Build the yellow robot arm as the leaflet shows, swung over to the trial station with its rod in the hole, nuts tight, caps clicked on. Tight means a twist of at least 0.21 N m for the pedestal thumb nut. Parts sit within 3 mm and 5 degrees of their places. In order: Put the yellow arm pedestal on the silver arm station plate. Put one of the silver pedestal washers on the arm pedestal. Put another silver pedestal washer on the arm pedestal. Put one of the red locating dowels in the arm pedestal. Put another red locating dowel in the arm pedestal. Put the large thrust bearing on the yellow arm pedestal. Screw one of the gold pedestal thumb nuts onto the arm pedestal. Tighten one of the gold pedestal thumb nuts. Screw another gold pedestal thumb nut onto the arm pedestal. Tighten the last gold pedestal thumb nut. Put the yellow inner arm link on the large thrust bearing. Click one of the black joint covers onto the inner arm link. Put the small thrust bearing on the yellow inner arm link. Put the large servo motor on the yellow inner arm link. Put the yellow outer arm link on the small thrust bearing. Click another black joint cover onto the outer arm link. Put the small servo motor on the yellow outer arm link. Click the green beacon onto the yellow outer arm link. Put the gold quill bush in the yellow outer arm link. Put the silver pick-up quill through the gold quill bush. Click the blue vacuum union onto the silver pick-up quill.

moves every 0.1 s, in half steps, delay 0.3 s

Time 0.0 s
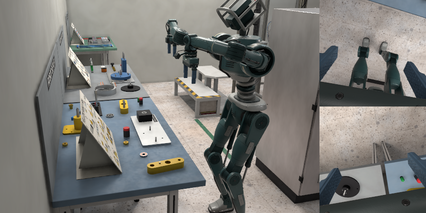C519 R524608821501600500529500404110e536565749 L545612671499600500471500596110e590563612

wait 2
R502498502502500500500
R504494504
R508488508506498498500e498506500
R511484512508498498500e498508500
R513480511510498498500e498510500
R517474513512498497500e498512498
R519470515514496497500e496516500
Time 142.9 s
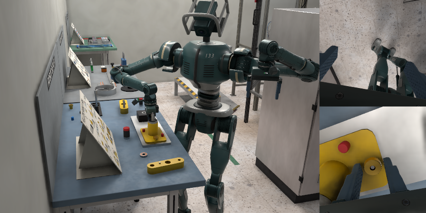C519 R493675654500600501474500597036e443615710 L617606581499600499402500518110e677585612

R500500500500390498500
R500500500500390500500
R500500500500390500500e496484492
R500500500500390500500
R500500500500390500500
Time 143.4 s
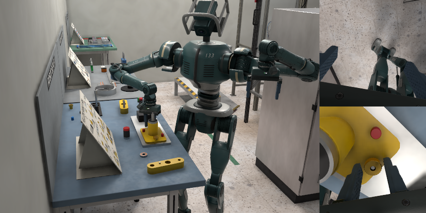C519 R492675654501600501404501528036e442611709 L617606581499600499402500518110e677584612

R500498500500390500500
R500500500500390498500e496480494
R500500500500390498500
R500500500500390500500
R500500500500390500500
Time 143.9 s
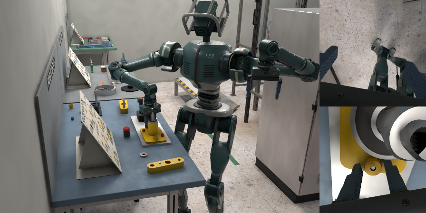C519 R492675654500600501426500433036e441607708 L617606581499600499402499518110e677584612

R500500500500390500500
R500500500500392500500
R500500500500390500500e498482492
R500500500500390498500
R500498500500390498500
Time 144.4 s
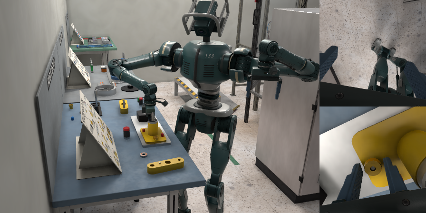C519 R492675654500600501519501402036e440604706 L617606581499600499402500518110e677584612

R500500500500400500500
R500500500500414500500
R500500500500440500500
R500500500500472500500
R500500500
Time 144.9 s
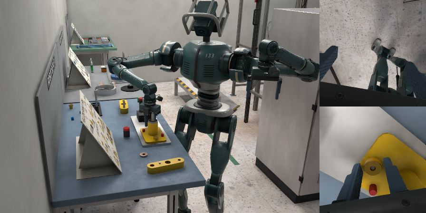C519 R492675654501600501593500462036e440600705 L617606581499600499402500518110e677584612

hold
hold
R500500500500500500464
hold
hold
hold
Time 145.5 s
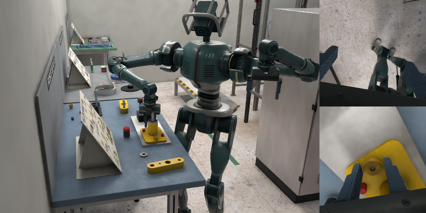C519 R492675654500600501599500489036e440599704 L617606581499600499402500518110e677584612

R500500500500516500500e500496498
R500500500500546500500
R500500500500574500500
R500500500500594500500
R500500500500606500500
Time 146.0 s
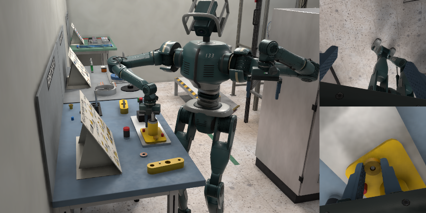C519 R492675654500600501599500485026e440599704 L617606581499600499402500518110e677584612

R500500500500610500500
R500500500500610500500e500506504
R500500500500610500500
R500500500500610500500
R500500500500610500500
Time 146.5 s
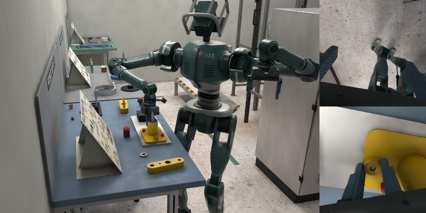C519 R492675654501600500553500415026e440602706 L617606581499600499402499518110e677584612

R500500500502610500500
R500500500502610500500
R500500500502610500500
R500500500502610500500e502510502
R500500500500612500500
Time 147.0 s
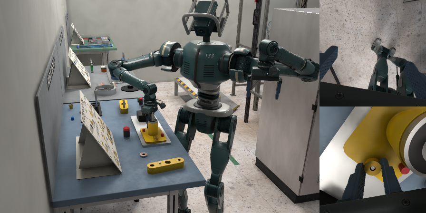C519 R492675654500600500455500410026e440606707 L617606581499600499402499518110e677585612

R500500500500610500500
R500500500500610500500
R500500500500610500500
R500500500500608500500e502510504
R500500500500610500500
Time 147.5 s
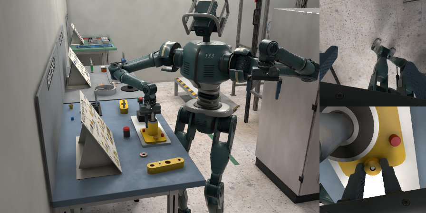C519 R492675654500600500400500492026e441609709 L617606581499600499402499518110e677584612

R500500500500610500500
R502500500500610500500
R502500500500610500500e504512504
R500500500500610500500
R500500500500602500500
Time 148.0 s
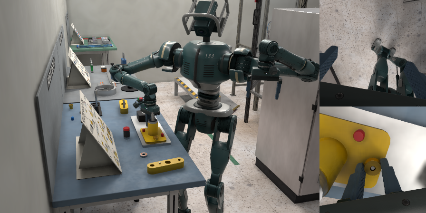C519 R492675654500600500441500581026e442613710 L617606581499600499402499518110e677585612

R500500500500586500500
R500500500500560500500
R502500500500528500500
hold
hold
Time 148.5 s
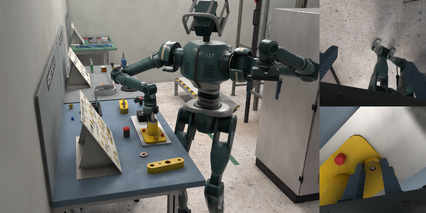C519 R492675654500600500531500595026e443617712 L617606581499600499402500518110e677584612

R500500500500500500510
hold
hold
hold
R500500500500494500500
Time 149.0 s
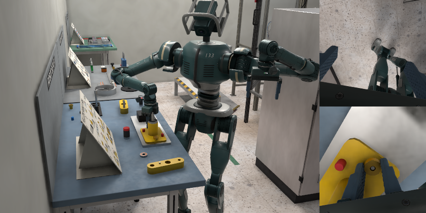C519 R492675654500600500543500590029e444618712 L617606581499600499402500518110e677584612

R500500500500470500500
R500500500500444500500e494486494
R500500500500420500500
R500500500500402500500
R500500500500394500500
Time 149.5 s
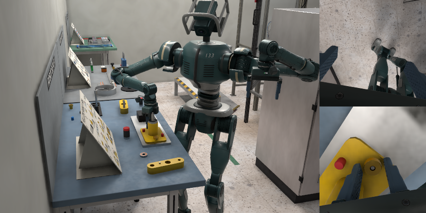C519 R492675654500600500534500594036e444617712 L617606581499600499402499518110e677584612

R500500500500394500500
R500500500500394500500
R500500500500394500500e496480492
R500500500500394500500
R500500500500396500500
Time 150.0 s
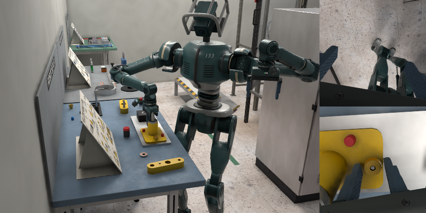C519 R492675654500600500450500586036e442614710 L617606581499600499402499518110e677585612

R500500500500394498500
R500500500500394500500
R500500500500394500500
R500500500500394500500e496482492
R500500500500396500500
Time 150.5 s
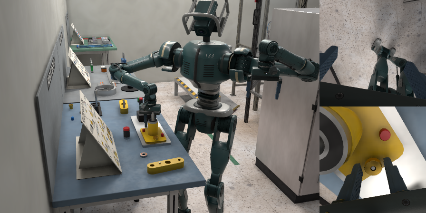C519 R492675654501600500400500506036e441610709 L617606581499600499402500518110e677584612

R500498500500394500500
R500500500500394500500
R500500500500394500500
R500500500500396500500e498484494
R500500500500394500500
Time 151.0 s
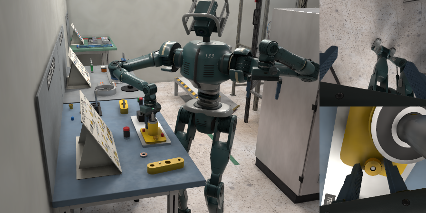C519 R492675654500600500440500420036e440606707 L617606581499600499402499518110e677585612

R500500500500394500500
R500500500500394500500
R500500500500394500500
R500500500500396500500e498482492
R500500500500408500500
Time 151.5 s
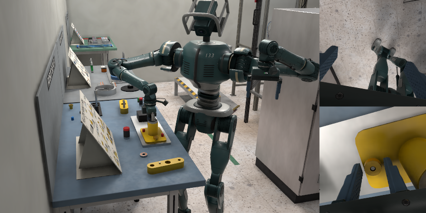C519 R492675654500600500533500406036e440603706 L617606581499600499402500518110e677584612

R500498500500428500500
R500498500502460500500
R500500500502486500500
R500502500500498500500
hold
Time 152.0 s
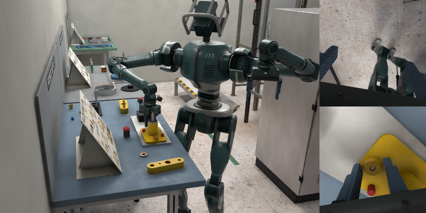C519 R492675654500600500593500464036e440599705 L617606581499600499402499518110e677585612

hold
R500500500500500500464
hold
hold
hold
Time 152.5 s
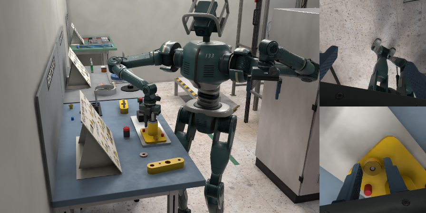C519 R492675654500600500596500470036e440599704 L617606581499600499402499518110e677585612

R500500500500506500500
R500500500500528500500
R500500500500556500500
R500500500500582500500
R500500500500598500500
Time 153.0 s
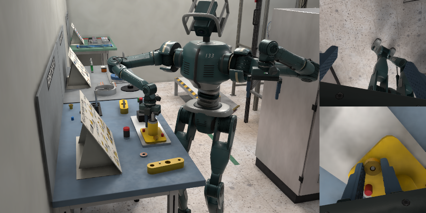C519 R492675654500600500594500467027e440599704 L617606581499600499402500518110e677585612

R500500500500604500500e500506504
R500500500500604500500
R500500500500606500500
R500500500500606500500
R500500500500606500500
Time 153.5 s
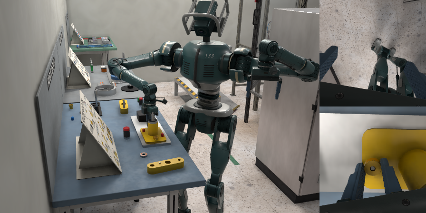C519 R492675654500600500540500408027e440602706 L617606581499600499402499518110e677584612

R500500500500604500500
R500500500500604500500
R500500500500606500500e502508502
R500500500500606500500
R500500500500604500500
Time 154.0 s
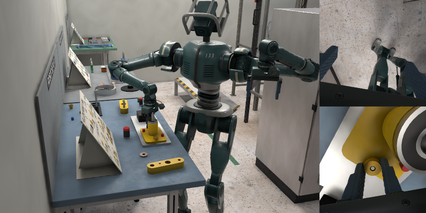C519 R492675654500600500446500416027e440606707 L617606581499600499402500518110e677584612

R500500500500604500500
R500500500500604500500
R500500500500606500500
R500500500500606500500e502508504
R500500500500606500500
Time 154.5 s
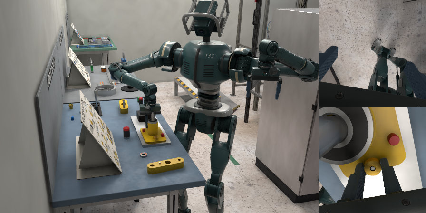C519 R492676654500600500400500497027e441609709 L617606581499600499402499518110e677584612

R500500500500606500500
R500500500500606500500
R500500500500604500500
R500500500500592500500
R500500500500576500500e502506502
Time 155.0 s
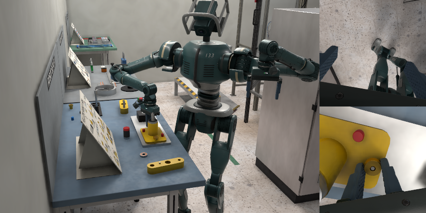C519 R492676654500600500442500581027e442613710 L617606581499600499402500518110e677584612

R500500500500546500500
hold
hold
R500500500500516500500
R500500500500530500500
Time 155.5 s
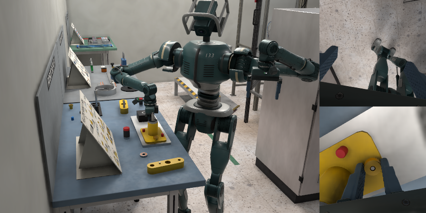C519 R492676654500600500500500600027e443615711 L617606581499600499402499518110e677584612

R500500500500534500500
R502500500500530500500
R502500500500522500500
R500500500
hold
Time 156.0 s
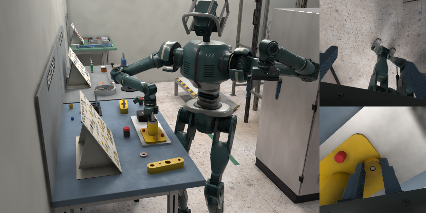C519 R492675654500600500518500598027e443616711 L617606581499600499402499518110e677584612

hold
R500500500500504500518
hold
hold
hold
hold
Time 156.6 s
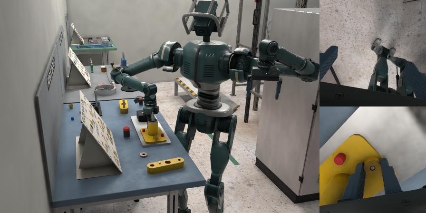C519 R493675654500600500524500597026e443617711 L617606581499600499402499518110e677584612

hold
R500492500
R500474500
R500456500
R500446500
R498440500
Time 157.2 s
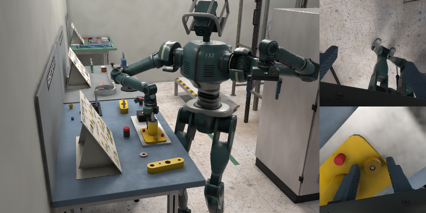C519 R493675654500600500525500597044e443617711 L617606581499600499402500518110e677584612

R498438500
R500438500
R502438500e491468486
R500438500e493470486
R500440500e495474486
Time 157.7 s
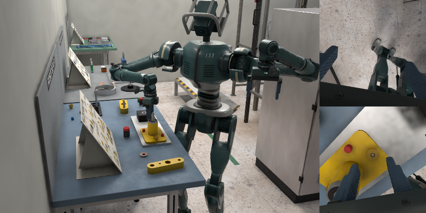C519 R492660654500600500525500597044e442612710 L617606581499600499402500518110e677584612

R500446500
R500458500
R500474500
hold
R500498498
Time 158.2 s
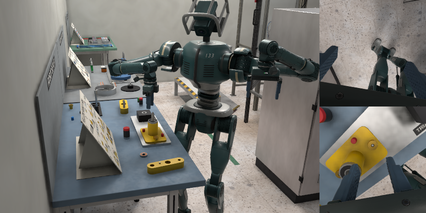C519 R492644654500600500525500597044e440604707 L617606581499600499402499518110e677584612

hold
R500500500
B500502500
B501508499
B502517499
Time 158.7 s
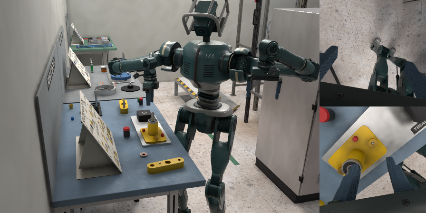C519 R492641654500600500525500597044e440603706 L617606581499600499402500518110e677584612

B503525499
B503529499
B503529498
B503526498
B502521499
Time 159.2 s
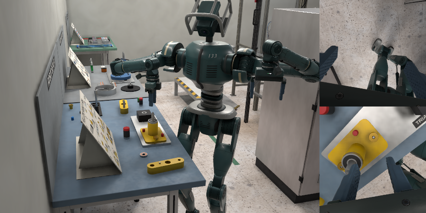C519 R497641650500600500526500597044e445603702 L621606578500600499402500518110e682584608

B501513499
hold
hold
hold
hold
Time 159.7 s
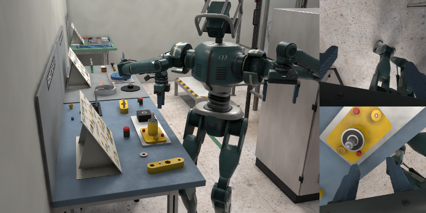C519 R507641643500600501526500597044e455603695 L632606570499600500402499519110e692584600

hold
R479502519500506500524
R456506538500514500500
R436510557500522500500
R427514569500526500500
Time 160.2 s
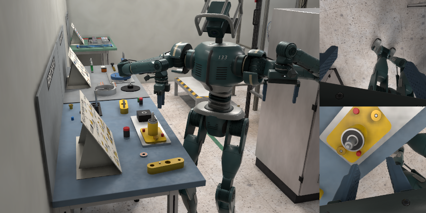C519 R507641643500600500526500597044e455603696 L631606570499600499402499519110e691584600

R423518575500526500500
R425520577500526500500
R427522581500528500500
R432522585500528500500
R434522587500528500500
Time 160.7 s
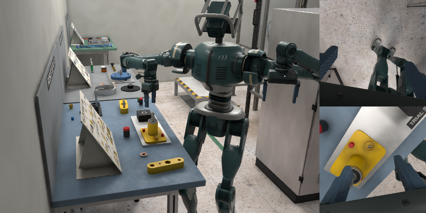C519 R490644658500600500544500590068e456596726 L631606570499600500402499519110e692584600

R436522589502528500500e566442581
R440522589502528502500
R442522591500528502500
R446522596500528500500
R450522598500528500500
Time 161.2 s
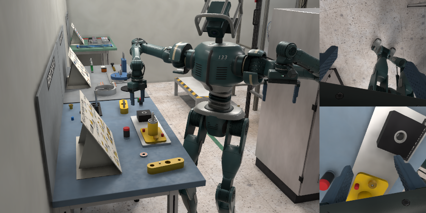C519 R472650681501600501566499575068e472579755 L631606570499600499402499519110e692584600

R454522598500528500500e553476530
R456522598500528500500
R460522600500528502500
R465522604502528502500
R468520603502528500500
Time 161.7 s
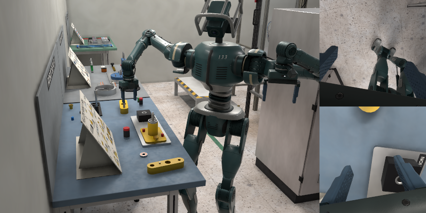C519 R458656706501600500583499556068e488568767 L631606570499600500402499519110e692584600

R470520603500526500500e529502515
R474520601500526500500e525508515
R478520593500524500500e519508511
R483514571502518500500e510506508
R488510549502512500500
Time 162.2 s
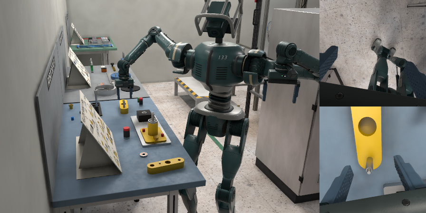C519 R448662734501600500595499533068e498565771 L631606570499600500402499519110e692584600

R495504524
R498502508
hold
hold
R498516498500502500500
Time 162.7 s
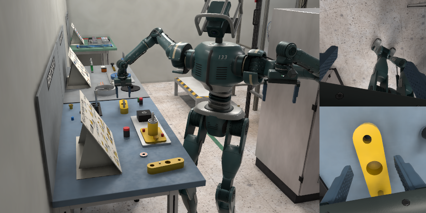C519 R444666751501600501598498518068e501567773 L631606570499600499402499519110e692584600

R496532498
R496544500
R498550500500500502500
R500546500
R500534500
R500526500e490516498
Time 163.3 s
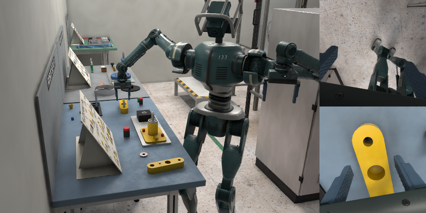C519 R443672750501600501598498517068e497569772 L631606570499600499402499519110e692584600

R500522500
R500512500
R500504500
hold
hold
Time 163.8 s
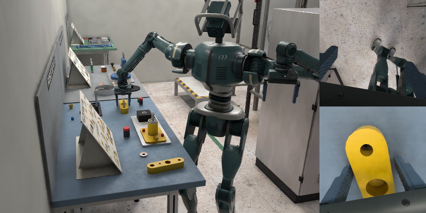C519 R443681750501600500598499517068e493573771 L631606570499600499402499519110e692584600

R500500500500500500460
R500500500500500500460
R500500500500500500460
R500500500500500500460
R500500500500500500460
R500500500500500500490
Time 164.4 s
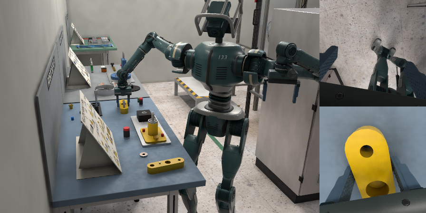C519 R443681750500600501598499517054e493574771 L631606570499600499402500519110e692584600

R500496500500500500490
R500480500500500500490
R500460498500498500500
R502448492500492500500
R505446480498482500500
R510456462498464500500e518488505
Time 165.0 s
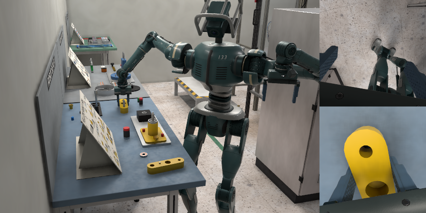C519 R443679750501600501598499518052e493573771 L631606570499600499402500519110e692584600

R515468441500444500500e506498502
R519474427500432500500
R521476423498430498500
R523476423498428498500
R521476423498428500500e484504491
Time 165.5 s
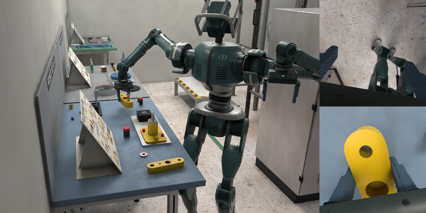C519 R446668741500600502587499549052e498568772 L631606570499600499402500519110e692584600

R521476423498428500500e482510491
R521476423498430498500e475512489
R521476423500430498500e469514485
R521476423500428500500e467516483
R521476423500428500500
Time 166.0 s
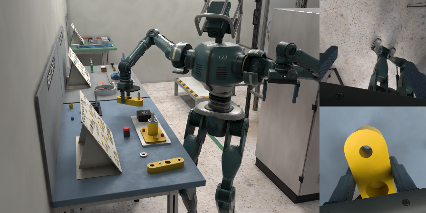C519 R452662720500600501537499593052e494568770 L631606570499600499402500519110e692585600

R521476423498428498500
R521478425500428498500
R521476425500428498500
R521476423500428498500
R521476423500430498500
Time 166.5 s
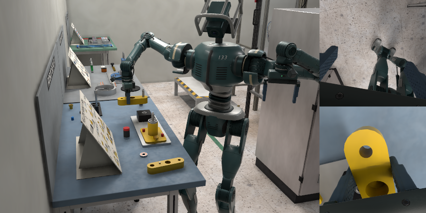C519 R457656699501600501470499595052e485572765 L631606570499600499402500519110e692584600

R521476425500430500500
R521476425500428500500
R521476425500428498500
R521476423500428498500
R521476423500428500500
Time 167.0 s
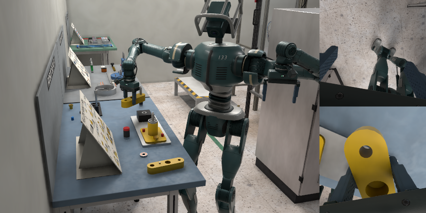C519 R463650679500600501417499555052e471580754 L631606570499600499402500519110e692584600

R521476423500428500500
R521476423500430500500e466534413
R521476423500428500500e472526411
R519476429500432500500e478516419
R519480435500438500500e485514425
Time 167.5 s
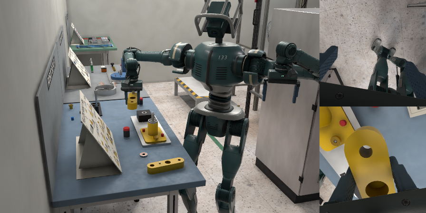C519 R469644658501600501400501490052e459592735 L631606570499600499402500519110e691584600

R514484449500452500500
R509488466500468500500
R503492484500484500500
R502496496
hold
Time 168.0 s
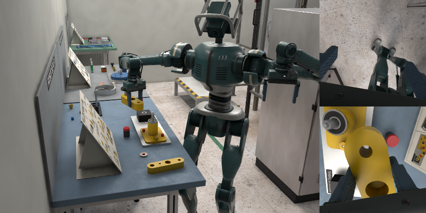C519 R473639642500600501421501439052e454597714 L631606570499600499402500519110e691585600

hold
R520498503
R540500506502500502500
R560500509
R571500511
R561500511502502500500
